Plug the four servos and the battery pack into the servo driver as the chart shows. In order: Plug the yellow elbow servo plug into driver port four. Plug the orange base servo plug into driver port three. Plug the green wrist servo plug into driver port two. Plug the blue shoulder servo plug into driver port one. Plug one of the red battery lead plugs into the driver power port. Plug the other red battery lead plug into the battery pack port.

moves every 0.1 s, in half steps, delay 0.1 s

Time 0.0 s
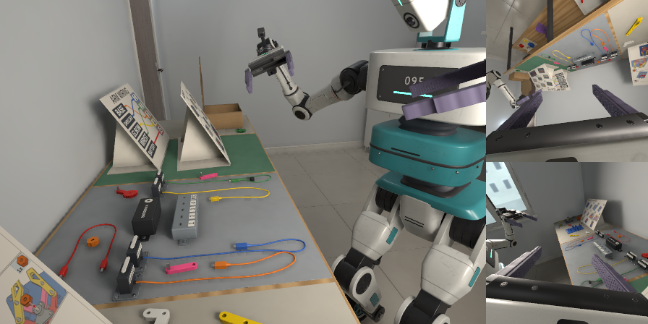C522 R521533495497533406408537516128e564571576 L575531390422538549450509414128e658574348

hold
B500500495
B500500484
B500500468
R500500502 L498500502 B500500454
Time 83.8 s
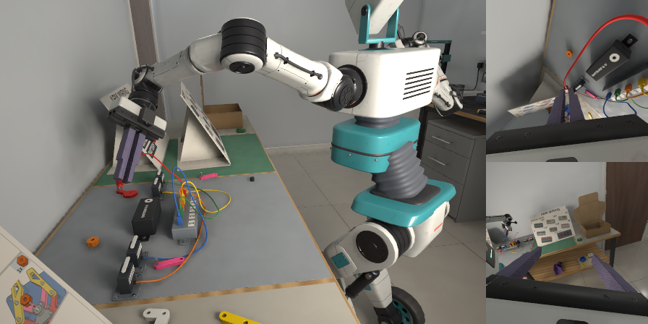C522 R624533603406533495508536593128e708571567 L434570403487571430552565555010e503505408

L507484535522452559500
L507488533524450559500e510496490
L505496534525450556500
L505502534527450556500
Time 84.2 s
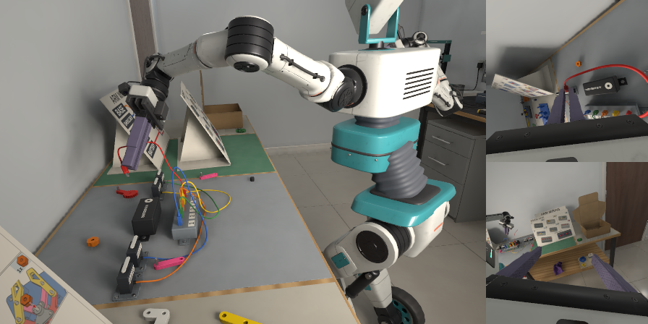C522 R624533603406533495508537593128e708571567 L436566411478574436496565576010e505504405

L507508533527448554500
L507512533529448553500
L507520533531448553500
L506528531532450549500
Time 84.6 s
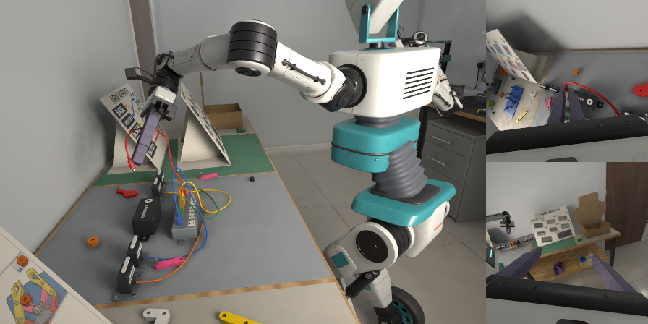C522 R624533603406533495508537593128e708571567 L437568420469576442438530572010e506508402

L507550533525462536500
L507568533517474523500
L505570524509488513500
L502562512
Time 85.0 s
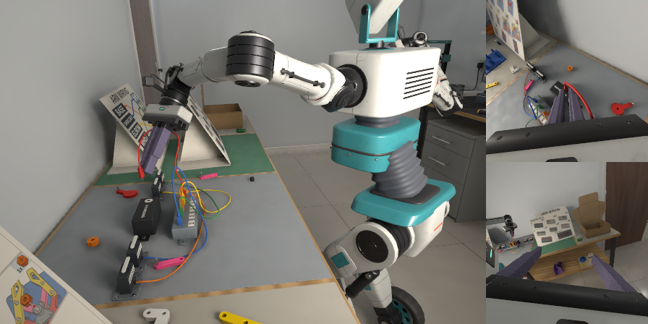C522 R624533603406533495508537593128e708571567 L438580427465577447417501556010e503514402

L501546504
L500532502
L500516502
hold
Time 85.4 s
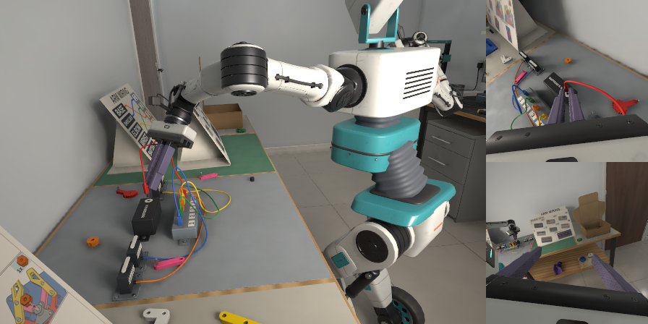C522 R624533603406533495508537593128e708571567 L439589428464577447417500556010e502517403

hold
L500500498500498500500
hold
L500500500
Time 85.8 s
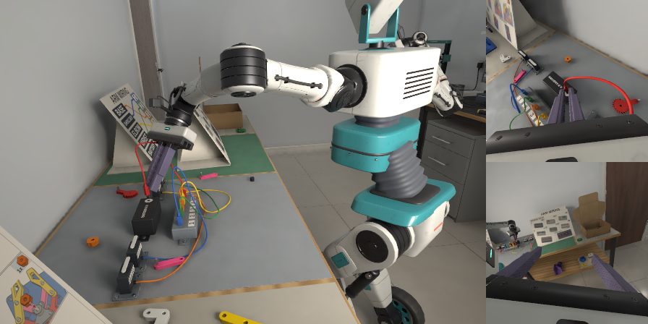C522 R624533603406533495508537593128e708571567 L439589428465577447417500556010e502517403

hold
hold
L500504500
L500508502
L500510502
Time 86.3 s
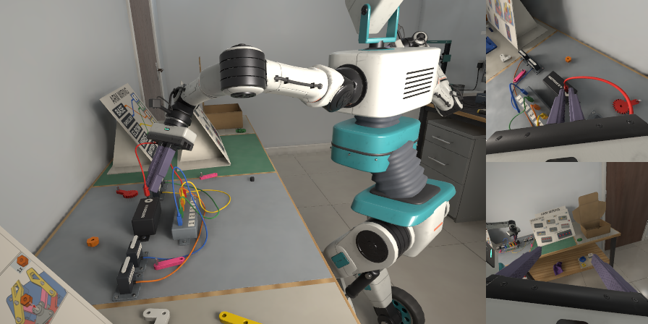C522 R624533603406533495508537593128e708571567 L439590428465577447417500555010e501517403

L500508500
L500506500
L500508498
hold
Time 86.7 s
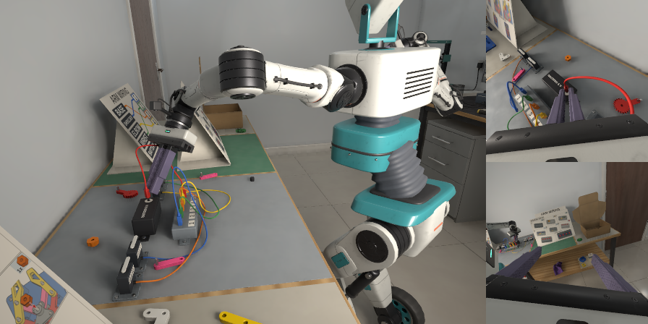C522 R624533603406533495508537593128e708571567 L439591428465577447417500555010e501518403

hold
L500506498500500500500
L500512498
L500518498
R498500498 L498524498
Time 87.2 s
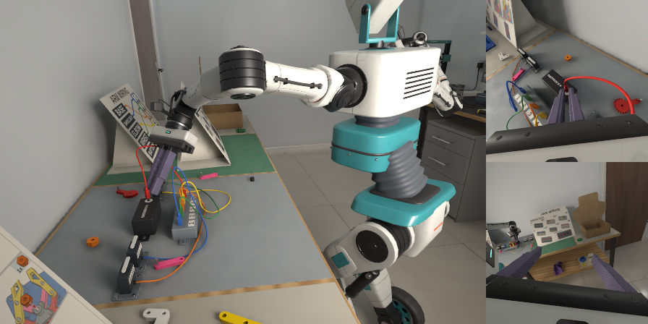C522 R625533603406533495508537593128e708571567 L439592428464576446417499555010e501518404

L498526498
L497528496
L498524498
L498524498502502498500
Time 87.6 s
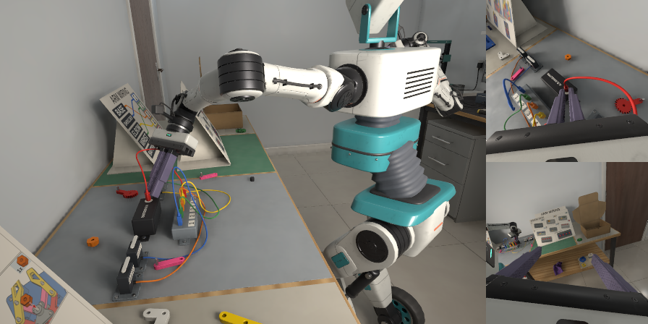C522 R625533603406533495508537593128e708571567 L439594428464576446417499555010e500519404

hold
L498516498
L498508498
L498502498
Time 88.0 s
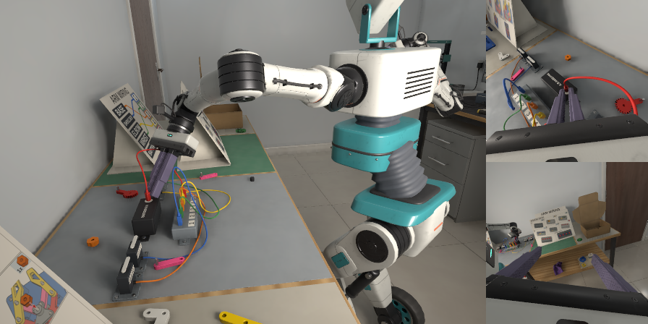C522 R625533603406533495508537593128e708572567 L439594428463575446417500555010e500519404

L498498498
hold
hold
L498498498500500500510
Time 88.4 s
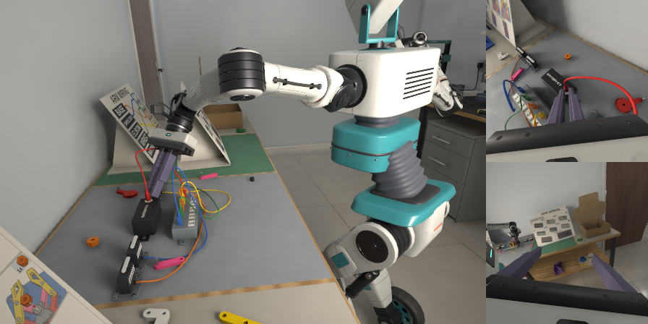C522 R624533603406533495508537593128e708571567 L439594428464577447417500556010e501518404

hold
hold
hold
hold
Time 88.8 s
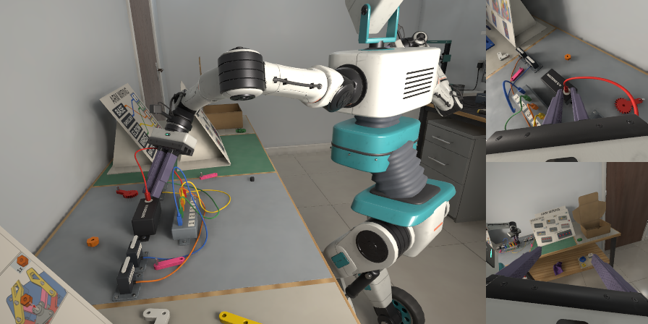C522 R624533603406533495508536593128e708571567 L438593428464577447417500556020e501518404

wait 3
L505490507
L512476518
L518462527
L523454532
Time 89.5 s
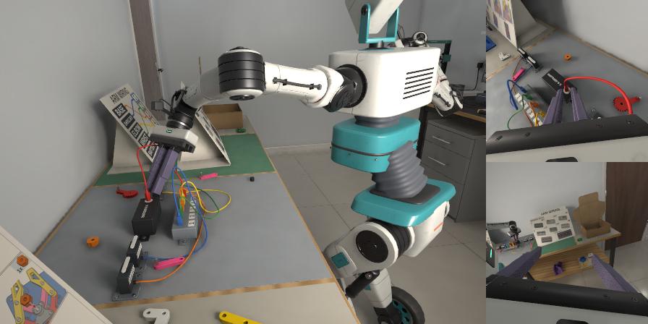C522 R624533603406533495508537593128e708571567 L440590431464577447417500556020e500519404

L528444539
L533434544e485512515
L540432547e484498521
L543434545498498500513e487470527
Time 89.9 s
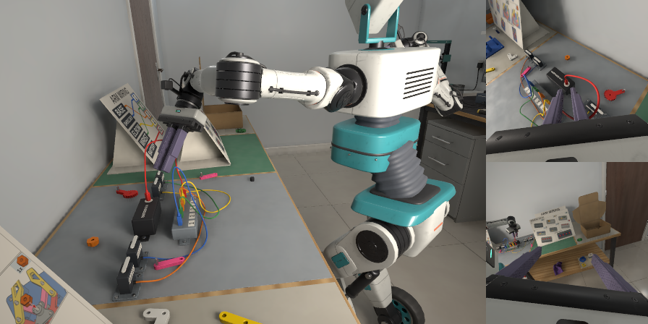C522 R624533603406534495508537593128e708572567 L447576440464577447417500556020e498520406

L548434546e498424533
L552434547500500500535e516388538
L555442542e530388537
L554452534502500498540e535406534
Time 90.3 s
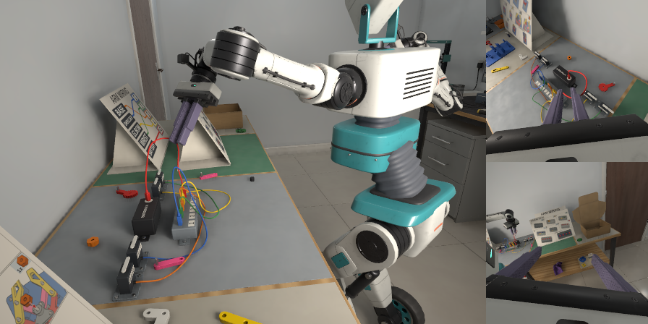C522 R624533603406533495508536593128e708571567 L458561450463576446417499556030e500500414

L546464526e534426528
L536474519e531442523
L520486510e521468514
L507496503
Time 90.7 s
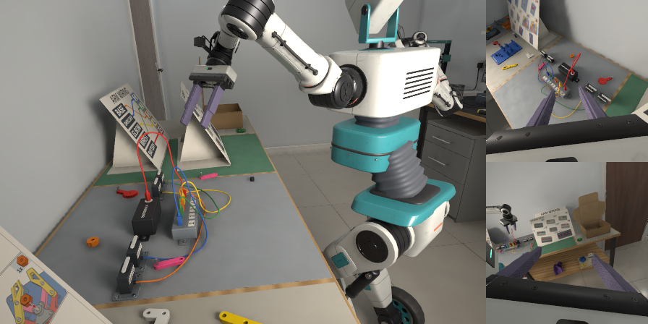C522 R624533603406533495508536593128e708571567 L467554455464576447417500556060e506489419

L500500500
hold
hold
hold
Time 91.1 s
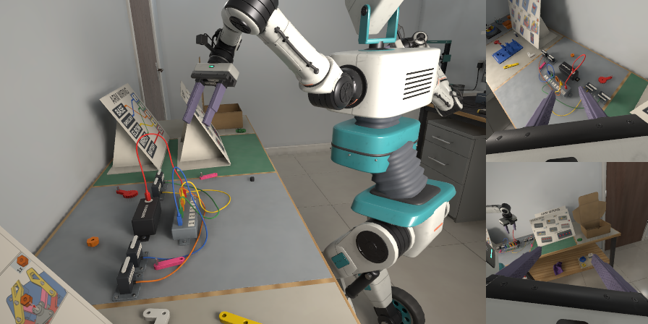C522 R624533603406533495508537593128e708572567 L468554455464577447417500556060e507487419

hold
hold
hold
hold
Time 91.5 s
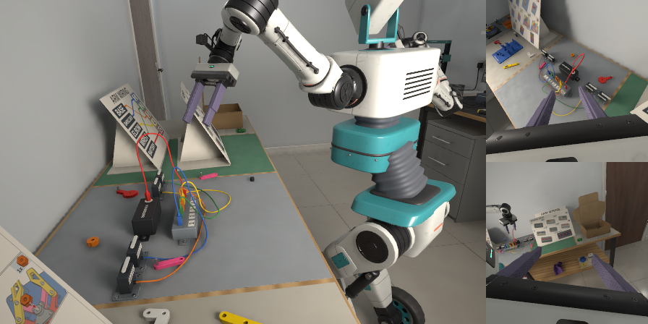C522 R624533603406533495508537593128e708572567 L468554455464577447417500556060e507487419

hold
hold
hold
hold
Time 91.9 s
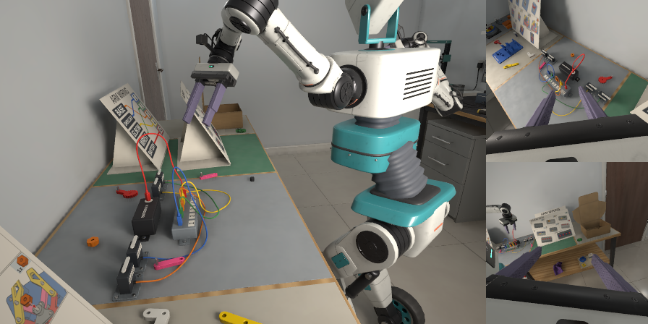C522 R624533603406533495508537593128e708572567 L468554455464577447417500556060e507487419

done
